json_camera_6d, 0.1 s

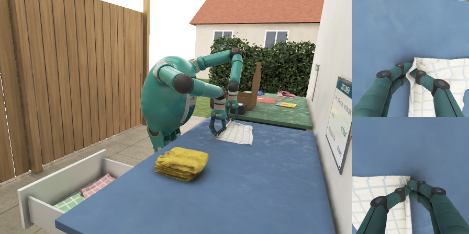R 238 95 1386, -4 97 26, -90 -14 40, 0, tips 0 -6 143, 12 2 144, -12 3 145. L 387 21 1683, -2 96 27, 90 13 -42, 0, tips 0 7 145, 12 -3 147, -12 -2 145. Base. Camera 1290, 4 -97 -26
{"right": {"position": [0.238, 0.095, 1.386], "rotation": [-0.426, 0.217, -0.878, -0.904, -0.141, 0.403], "gripper": 0.000, "thumb": [0.000, -0.006, 0.143], "index": [0.012, 0.002, 0.144], "middle": [-0.012, 0.003, 0.145]}, "left": {"position": [0.387, 0.021, 1.683], "rotation": [0.445, -0.230, 0.865, 0.895, 0.134, -0.425], "gripper": 0.000, "thumb": [0.000, 0.007, 0.145], "index": [0.012, -0.003, 0.147], "middle": [-0.012, -0.002, 0.145]}, "base": [0.000, 0.000, 0.000]}

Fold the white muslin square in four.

{"right": {"position": [0.234, 0.097, 1.389], "rotation": [-0.426, 0.218, -0.878, -0.904, -0.141, 0.403], "gripper": 0.000, "thumb": [0.000, 0.011, 0.133], "index": [0.012, -0.011, 0.137], "middle": [-0.012, -0.012, 0.137]}, "left": {"position": [0.382, 0.024, 1.686], "rotation": [0.445, -0.230, 0.866, 0.895, 0.134, -0.424], "gripper": 0.000, "thumb": [0.000, -0.015, 0.132], "index": [0.012, 0.017, 0.136], "middle": [-0.012, 0.013, 0.137]}, "base": [0.000, 0.000, 0.000]}
